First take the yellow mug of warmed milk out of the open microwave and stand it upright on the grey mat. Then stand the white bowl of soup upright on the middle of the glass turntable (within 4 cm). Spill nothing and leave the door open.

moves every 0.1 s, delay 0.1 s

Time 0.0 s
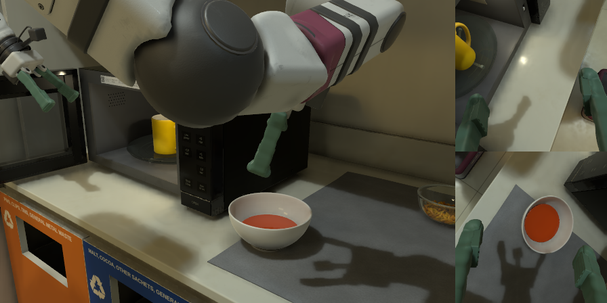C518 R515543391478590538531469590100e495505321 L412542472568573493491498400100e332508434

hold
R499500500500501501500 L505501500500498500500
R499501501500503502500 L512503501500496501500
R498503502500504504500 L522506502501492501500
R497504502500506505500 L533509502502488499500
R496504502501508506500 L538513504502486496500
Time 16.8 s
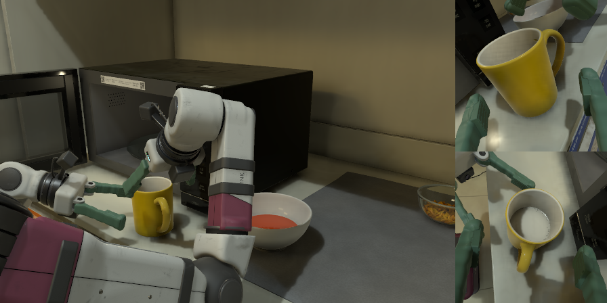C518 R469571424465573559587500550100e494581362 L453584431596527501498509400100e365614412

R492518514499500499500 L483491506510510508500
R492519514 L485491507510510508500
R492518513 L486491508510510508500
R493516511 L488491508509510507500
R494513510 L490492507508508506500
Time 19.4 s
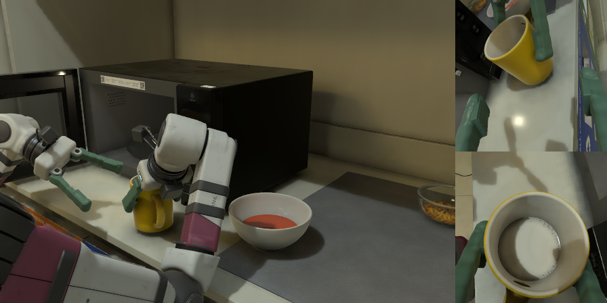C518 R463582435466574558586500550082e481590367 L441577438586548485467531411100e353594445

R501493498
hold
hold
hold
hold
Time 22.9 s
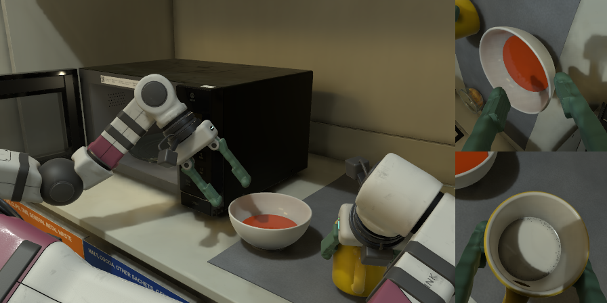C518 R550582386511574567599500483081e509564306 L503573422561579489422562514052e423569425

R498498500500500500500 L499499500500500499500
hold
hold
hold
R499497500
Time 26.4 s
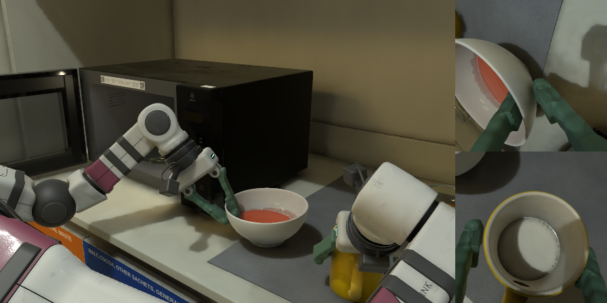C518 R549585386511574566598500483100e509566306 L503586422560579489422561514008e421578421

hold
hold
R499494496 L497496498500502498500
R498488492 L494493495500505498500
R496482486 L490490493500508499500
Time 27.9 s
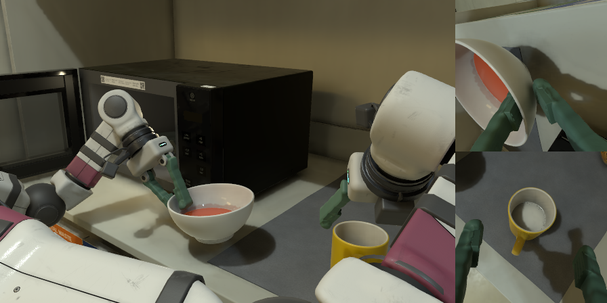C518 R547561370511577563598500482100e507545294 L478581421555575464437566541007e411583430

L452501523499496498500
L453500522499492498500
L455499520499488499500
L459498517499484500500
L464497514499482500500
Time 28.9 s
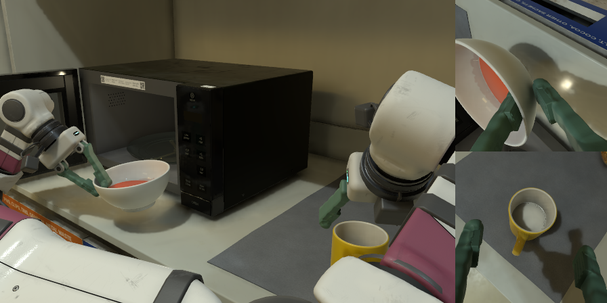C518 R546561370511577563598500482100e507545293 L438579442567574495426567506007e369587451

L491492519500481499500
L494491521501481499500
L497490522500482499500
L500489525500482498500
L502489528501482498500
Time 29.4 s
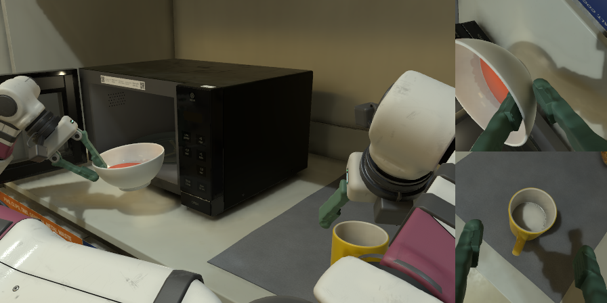C518 R546561370511577563598500482100e507545293 L434575453565574518429567480007e363580457

L504489532501483498500
L506488537501484498500
L509488542502486498500
L511489544502489498500
L513492544502491497500
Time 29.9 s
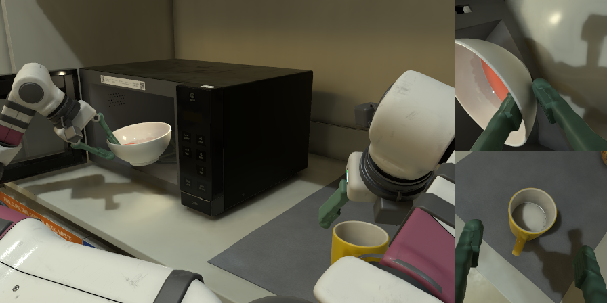C518 R546561370511577563598500482100e507545293 L438570474557573537439568460007e367575459

L514494542502492497500
L514496539502494498500
L515498536502495499500
L515501532502495499500
L514502529502496498500
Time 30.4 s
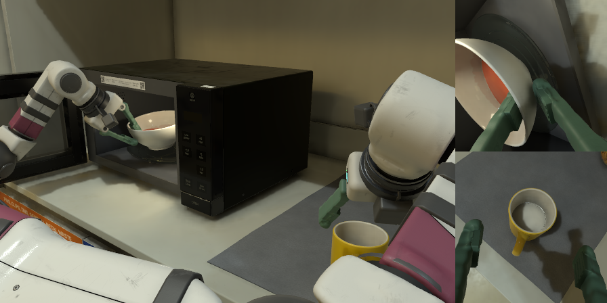C518 R546561370511577562598500482100e507545293 L446569496553572544445569453007e374571460

L513504526502497498500
L511505523502498499500
L510506519502498499500
L509507516502499499540
L506508512502499499540
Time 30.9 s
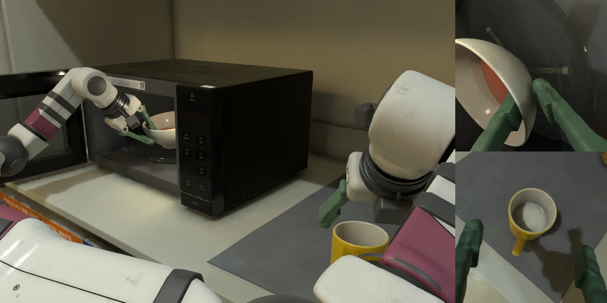C518 R547561370511577562598500482100e507545293 L453573509551572548449570450007e381568460

L504507508502500499540
L502503503501500499540
L500503500500500500538
hold
hold
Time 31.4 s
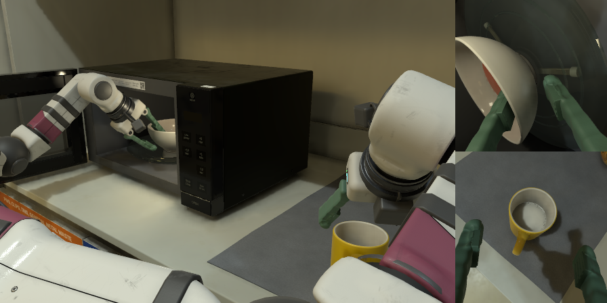C518 R546561370511577563598500482100e507545293 L454576512551571549449571451034e382568460

hold
hold
hold
hold
hold
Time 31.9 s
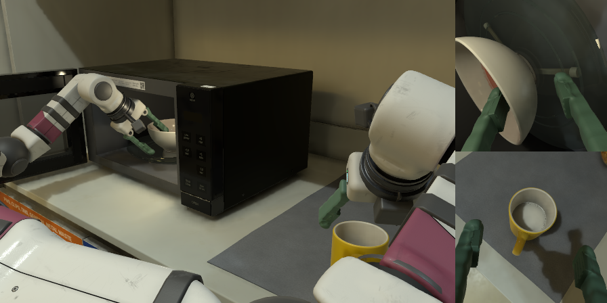C518 R546561370511577563598500482100e507545294 L454576512551571549449571451052e382568460

hold
R500500500 L500501500
R501500500 L500502501
hold
R500500500
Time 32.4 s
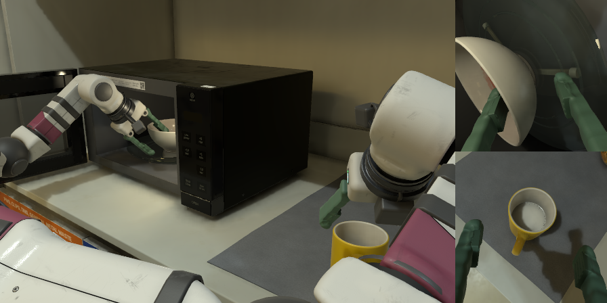C518 R547561370511577563598500482100e507545294 L454576512551571549449571451052e382569459

hold
hold
L498496497501500499500
L495490494503500497500
L491485488504501496500
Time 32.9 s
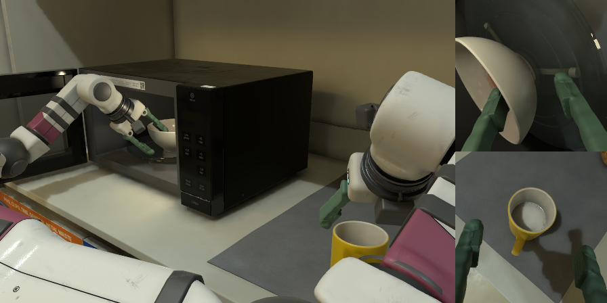C518 R547561370511577563598500482100e507545294 L454575511552570550450572452052e382569459

L487484481504502496500
L487488474502504497500
L489493468500506499500
L494496461499508501500
L499498455498509503500
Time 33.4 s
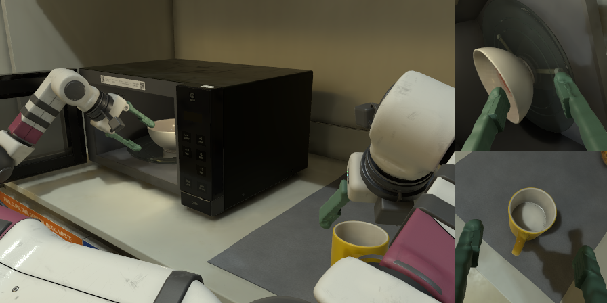C518 R547561370511577563598500482100e508545294 L448569498559565549451576458052e373573460

L503499454498510503500
L505500457498511503500
L505501466497509503500
L504501475498506502500
L503500486499504501500
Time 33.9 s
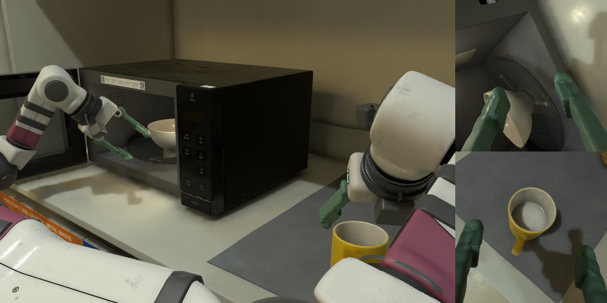C518 R547561370511577563598500482100e507545294 L449568477563569537441573465052e375576458

L501500495499502501500
hold
hold
L500500500
hold
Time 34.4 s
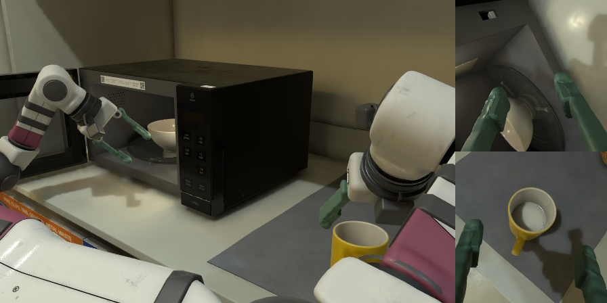C518 R547561370511577563598500482100e507545294 L450569474563570535439572466052e377576457

hold
hold
hold
hold
hold
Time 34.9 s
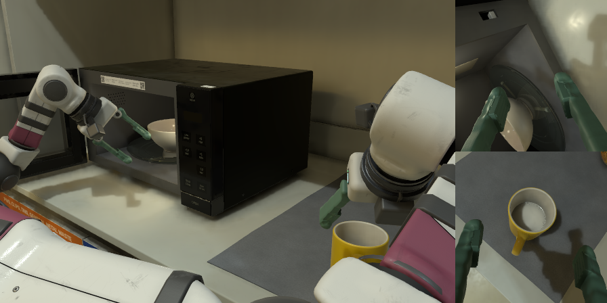C518 R547561370511577563598500482100e508545294 L450569474563570535439572466052e377576457

hold
hold
hold
hold
hold
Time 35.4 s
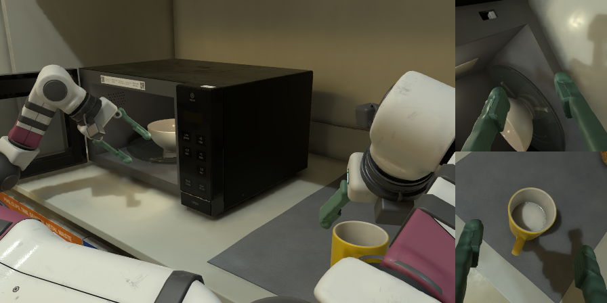C518 R547561370511577563598500482100e508545294 L450569474563570535439572466052e377576457

done
